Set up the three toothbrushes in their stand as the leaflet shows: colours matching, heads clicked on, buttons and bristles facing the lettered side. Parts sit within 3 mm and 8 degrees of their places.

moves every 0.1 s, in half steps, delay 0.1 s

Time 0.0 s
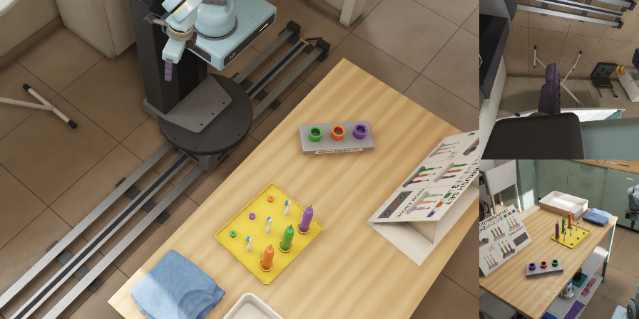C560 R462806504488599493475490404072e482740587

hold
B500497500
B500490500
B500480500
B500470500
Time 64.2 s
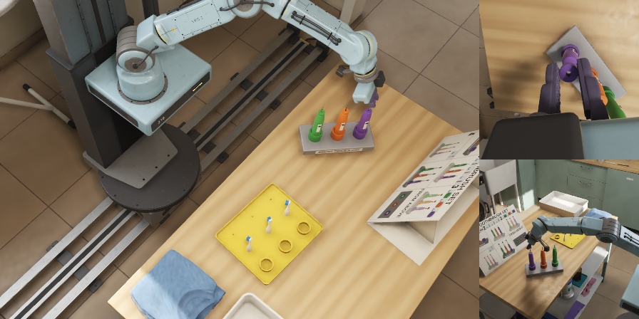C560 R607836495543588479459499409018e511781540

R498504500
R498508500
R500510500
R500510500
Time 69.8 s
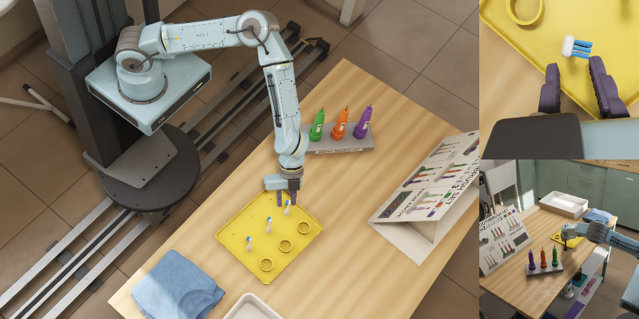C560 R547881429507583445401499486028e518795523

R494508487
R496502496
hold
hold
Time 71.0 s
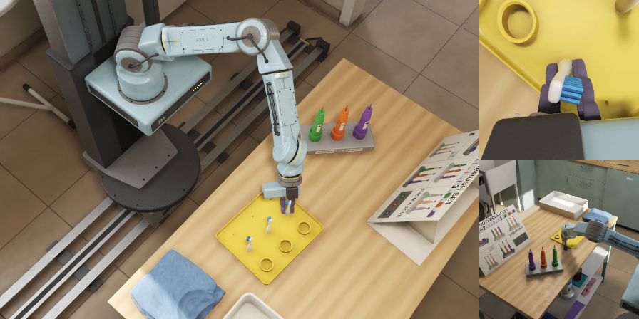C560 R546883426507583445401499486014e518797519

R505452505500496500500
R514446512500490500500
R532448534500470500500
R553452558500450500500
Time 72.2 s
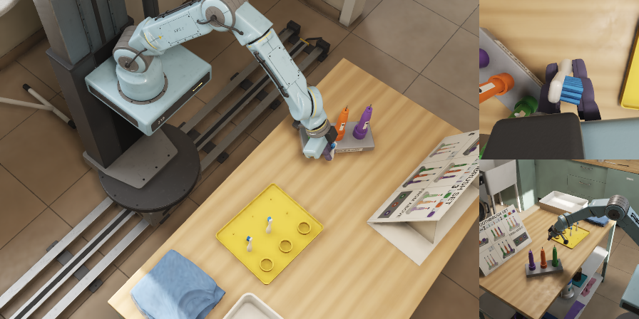C560 R577851460550583475458498409014e495767516

R561454577502438500500
R559454576502438500500
R559456576502438500500
R559456576502440500500
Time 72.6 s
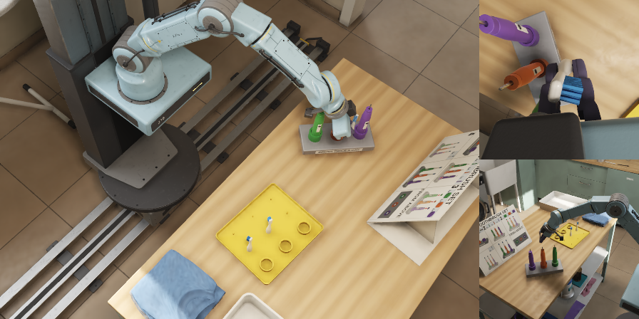C560 R590841477555583501504498400014e493767511

R555458570502442500500
R548468563502448500500
R536490546500466500500
R524510529500486500500
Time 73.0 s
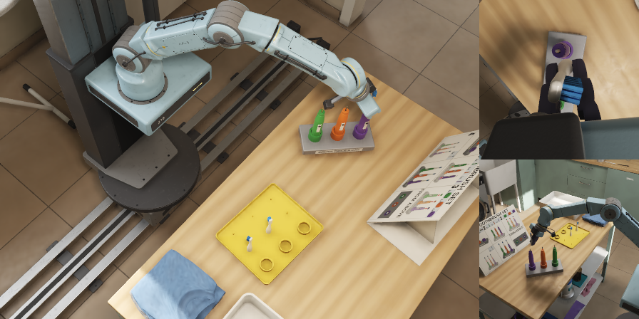C560 R601833491550583523543499410014e499774508

R510512515502496500500
R502504504
hold
hold
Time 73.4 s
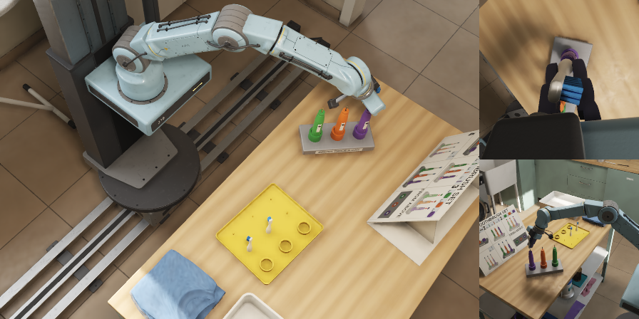C560 R603834494549583525547499412014e502777508

hold
R500504500
R500508500
R500510500
R500510500
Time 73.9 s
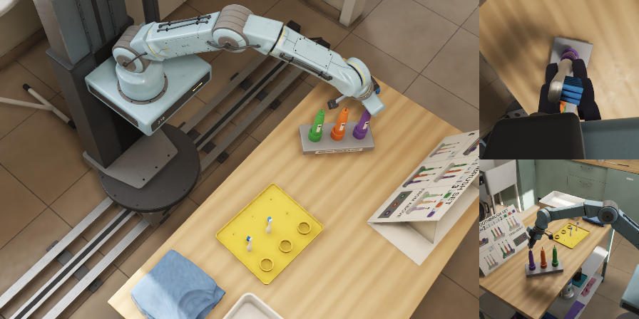C560 R603836494549583525547499411014e502777508

R500510500
R500510500
R498510500
R498508500
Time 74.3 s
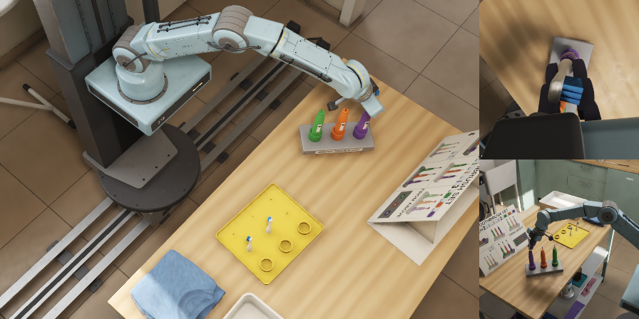C560 R603838494549583525546499411014e502778507

R500506500
hold
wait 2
R500514500
R500524500
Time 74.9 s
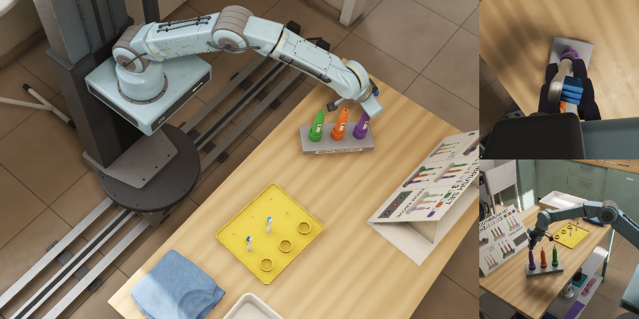C560 R603838494550583525546499411014e502778507

R500528500
R500526500
hold
R502518500
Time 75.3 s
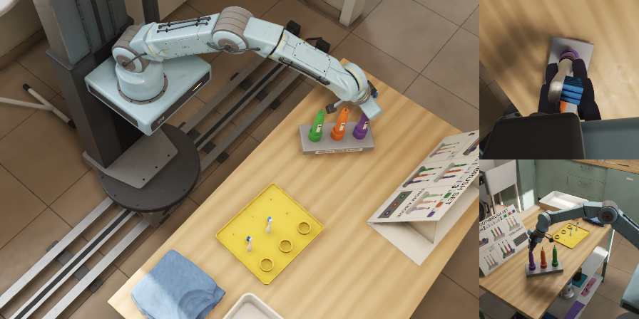C560 R603841494550583525546498411014e502778506

R500508500
R500502500
hold
hold
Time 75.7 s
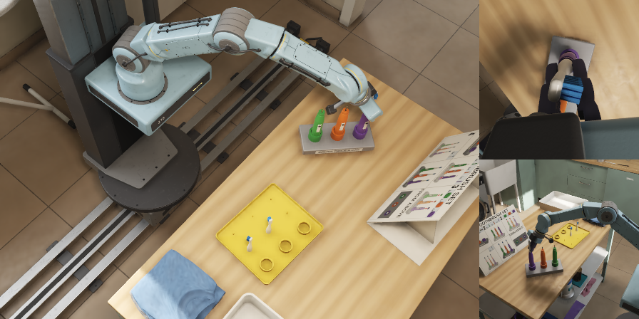C560 R603842494550583525546499411014e503779506

R500502500500500500517
hold
hold
R500498500
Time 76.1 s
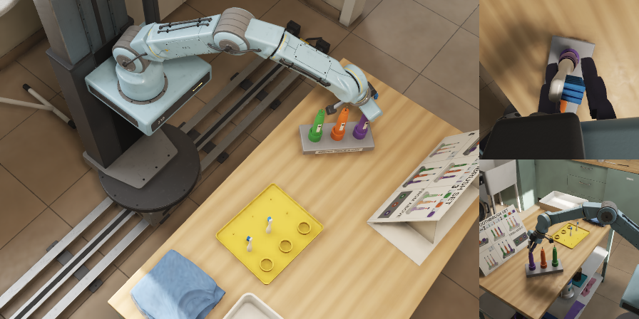C560 R603842494550583525547499411029e503779506

hold
hold
R479496496
R460492489500506500500
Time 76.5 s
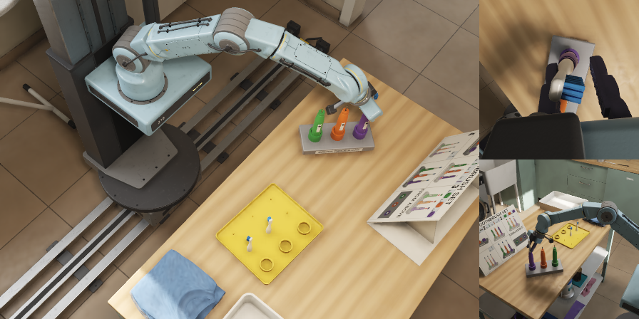C560 R603842494550583525547499412031e503779506

R450494470498518500500
R450504455500530500505
R455512445500544500500
R461516440500556502500e485472530
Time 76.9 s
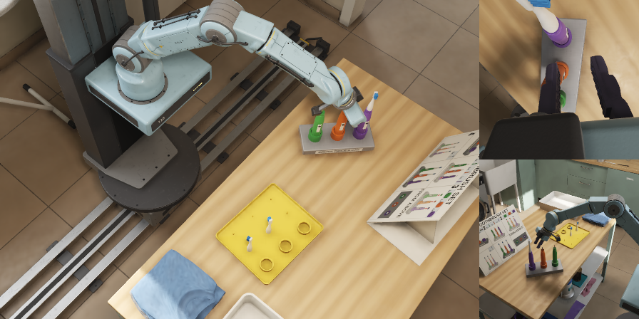C560 R592842486554583516530499405035e495770506

R465518440500560502500
R464520434498560500500
R461522428498560500500
R462524432500562500500
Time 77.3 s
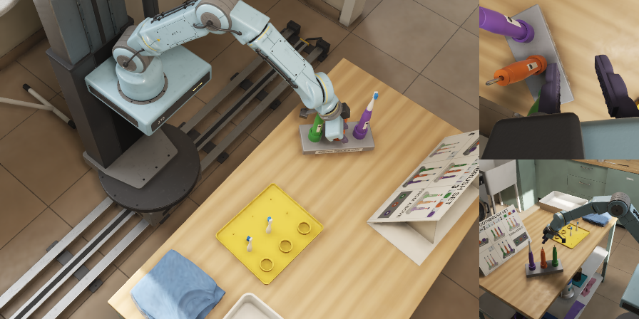C560 R584846472555583491486499401036e492765512

R462522432500562500500
R460522432500562502500
R460522432500560502500
R458522432500560500500
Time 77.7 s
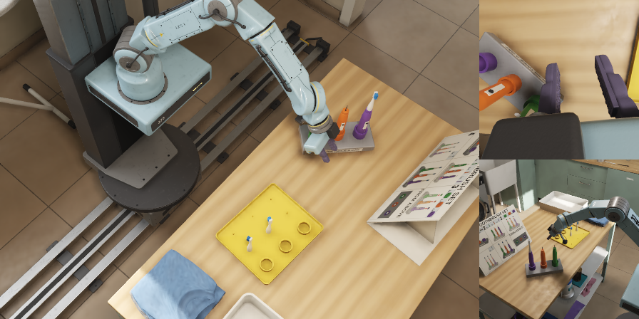C560 R575851457545583468442499418036e497767520

R456522435500562500500
R456522435498562502500
R458522436498560502500
R456522437500560500500
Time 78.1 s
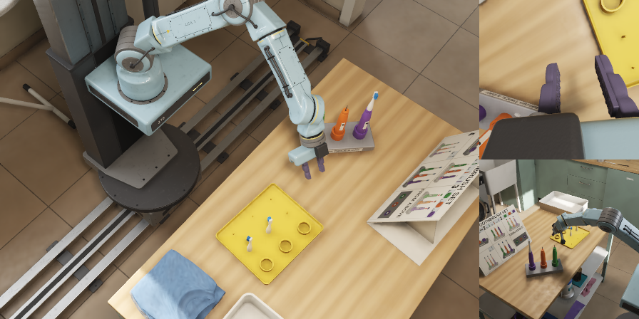C560 R565855443526583451412499453036e507775527

R456524437500562500500e553582506
R457526439500562502500e550588496
R457530443500560502500e542588481
R455534445500560500500e532584468
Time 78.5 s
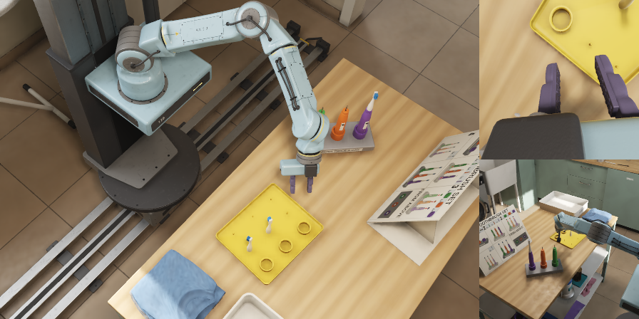C560 R555860429501584445400499498036e518792528

R456542453500560500500
R459546457500560500500
R461546462500556500500
R464544466500552502500
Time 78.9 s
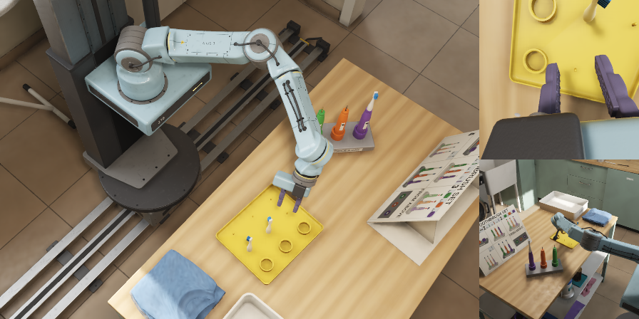C560 R545870419476584450409499542036e523810520

R473536475500540500500
R482524484500526500500
R491510493500512500500
R498504498
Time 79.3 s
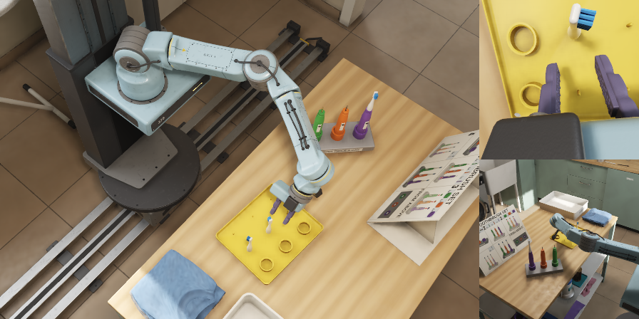C560 R540877415464583459424499565036e523821509

hold
R500500500500500500500
R498502498
R487512493
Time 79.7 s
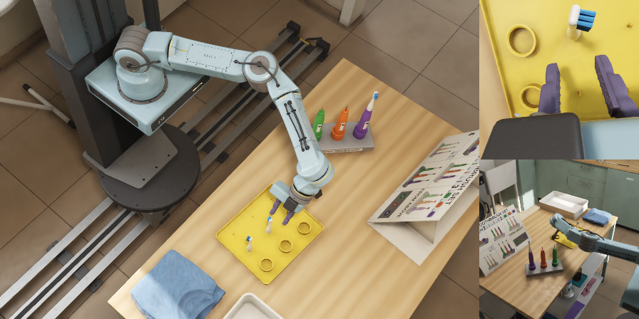C560 R540877414464583459424499565036e523822509

R474524487500500500492
R467528480
R467526478500500500490
R476516487
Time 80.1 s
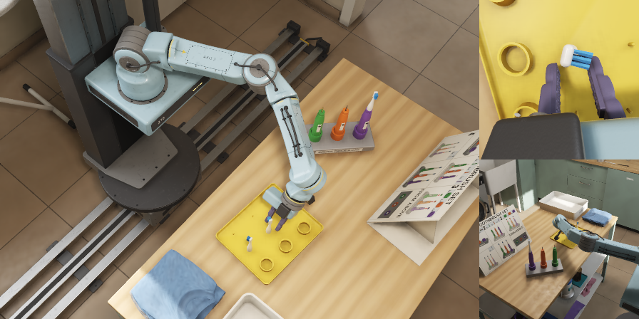C560 R534882411463583459424499565026e523823507

R485508496
hold
hold
hold
R500500502500500500476
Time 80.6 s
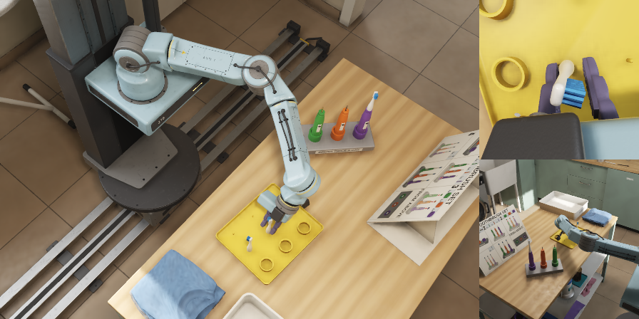C560 R531884410464584459424499565024e523824507

hold
R500500500
hold
hold
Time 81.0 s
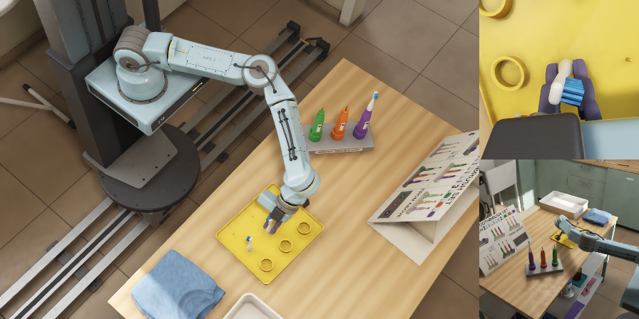C560 R531884410464583459424499565014e523824507

hold
hold
hold
R500484500
R500468500
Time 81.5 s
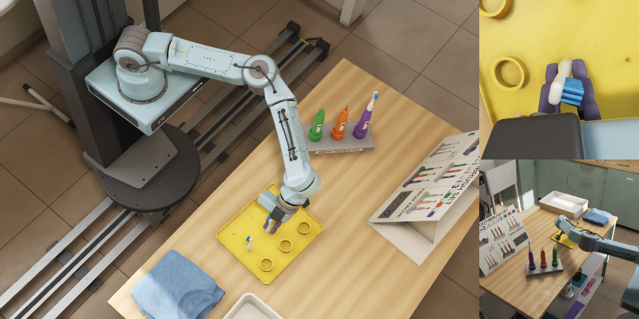C560 R531883410463584459424499565014e523824507

R502456504500498500500
R507450509500492500500
R519456526500472500500
R531462543500452500500e504442570
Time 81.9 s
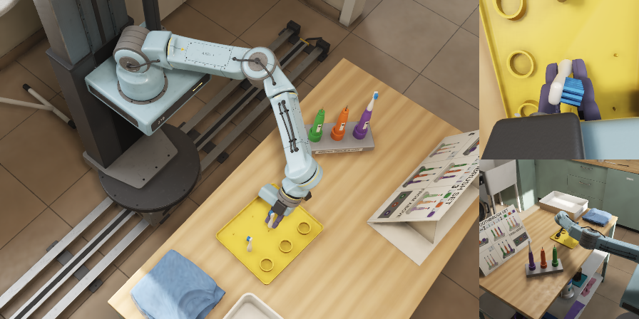C560 R532873411466584457421499561014e522817508

R541466554500442500500
R541468556500440500500
R541470556500440500500
R543470557500442500500
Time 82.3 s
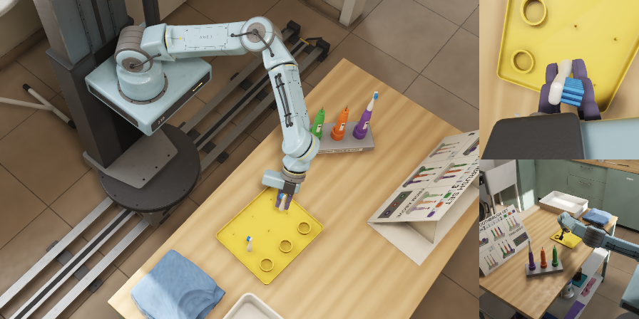C560 R541866423488584447402499521014e521802523

R543468557500442500500
R543468557500440500500
R541468558500440500500
R541468560500442500500
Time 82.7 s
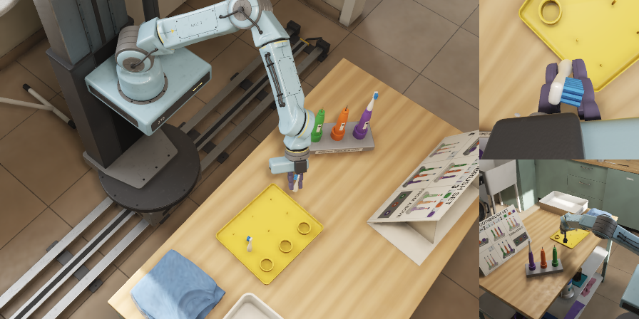C560 R551859436512584447403499476014e513783529

R543468559500440500500
R543470561502440500500
R541468562502440498500
R540466564500440498500
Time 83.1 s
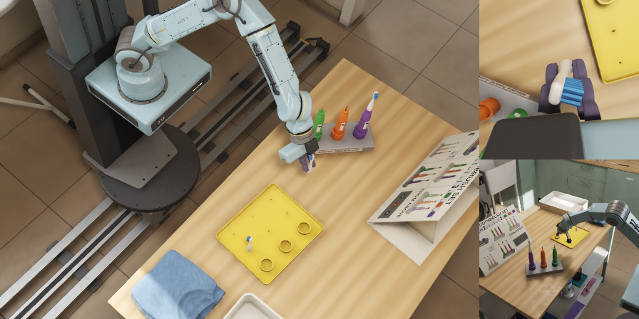C560 R561852449535584458424499435014e500768526

R540466564500440500500
R540470564502440500500
R540470564502440500500
R538468562502442500500
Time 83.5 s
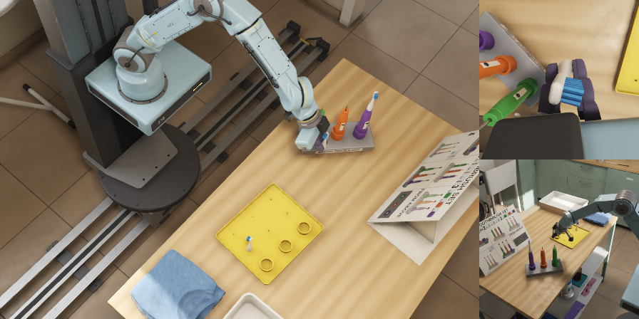C560 R569845463550584478461499408014e488760517

R536470564502442500500
R536470564502440500500e493504475
R536470564500440500500
R536472564500440500500
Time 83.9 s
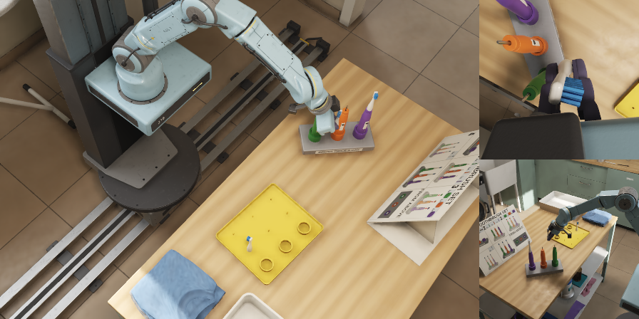C560 R578837478555584502505499400014e484759511

R531474559502444500500
R528480551502450500500
R521498540502468500500
R515514526502486500500
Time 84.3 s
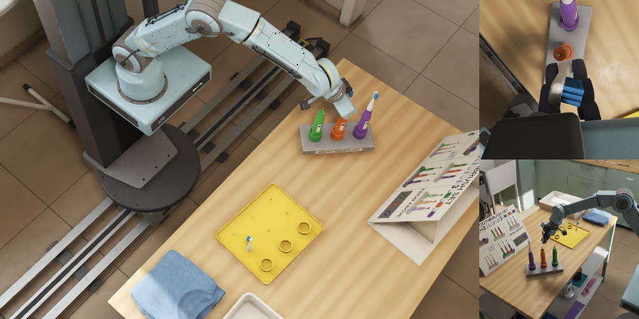C560 R584832490550584523544499410014e486762507

R508512513
hold
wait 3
R500502500
R500506500
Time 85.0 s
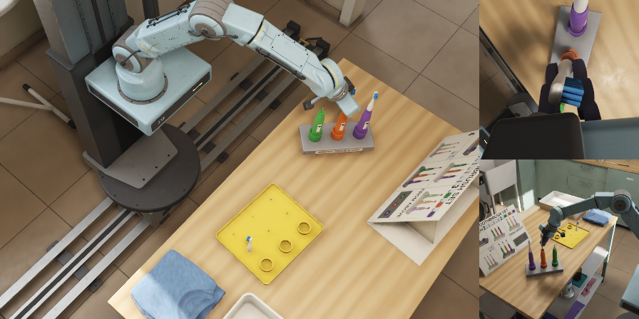C560 R586834492549583525546499411014e488764506

R500510500
R500510500
R500510500
R500510500
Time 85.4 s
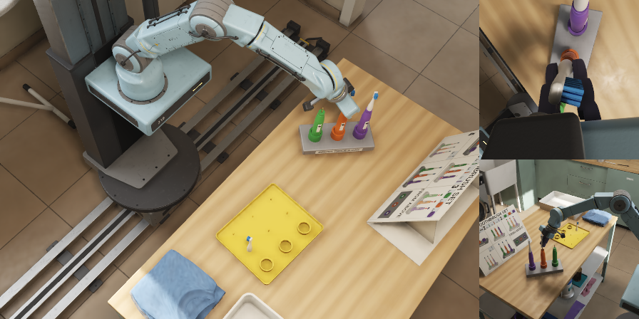C560 R586836492549583525546499411014e488765506

R500510500
R500510500
hold
R500506500500500502500
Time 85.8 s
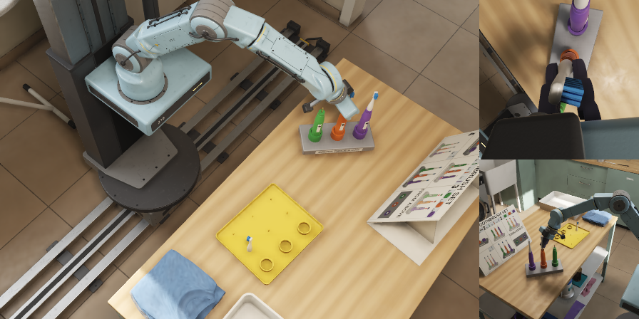C560 R586838492549583525546499411014e489765505

hold
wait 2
R500514500
R500524500
R500528500
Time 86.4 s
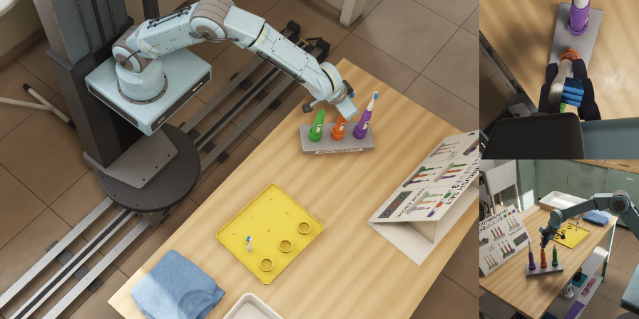C560 R586839493549583525546499411014e489765505

R498526500
R500526502
R502516502
R500508500
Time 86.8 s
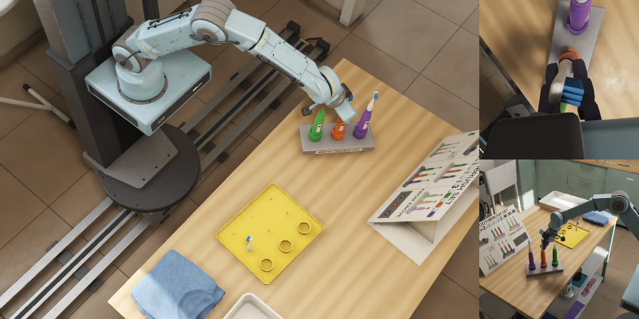C560 R586842492550583525546499411014e489766504

R500502500
hold
hold
R500502502500500500517
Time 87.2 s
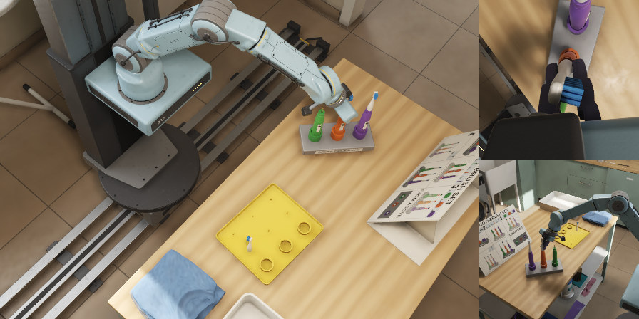C560 R586842492549583525546499411014e490766504

hold
hold
hold
R500498500
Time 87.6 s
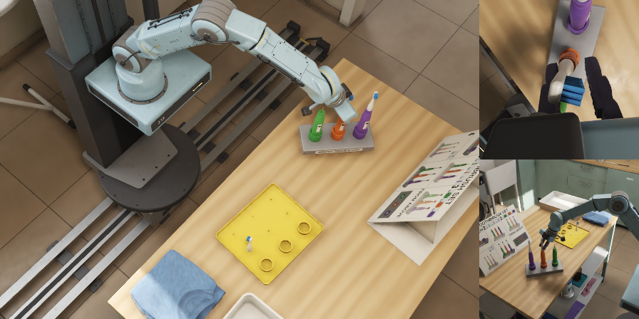C560 R586842493549583525546499411031e490766504

hold
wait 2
R481496496
R462494488500504500500
R448496470500516500500
